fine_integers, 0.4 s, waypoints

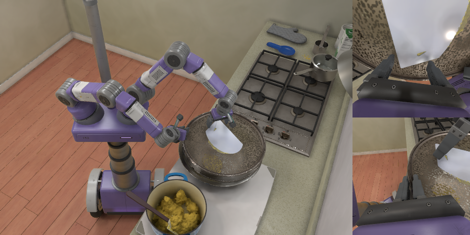R 164 396 200, -69 43 -58, 45 88 12, 14. L 121 560 203, -22 -10 -97, 30 -95 3, 86. Camera 1221 347 1462, -67 0 -74, 0 100 0
16437,39551,20010,-4539,-21687,-3978,1397,12131,55996,20254,30207,4597,-3623,8600

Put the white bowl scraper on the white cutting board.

16485,39630,20011,-4677,-21663,-4084,919,11889,55903,18695,30478,4703,-3826,8600
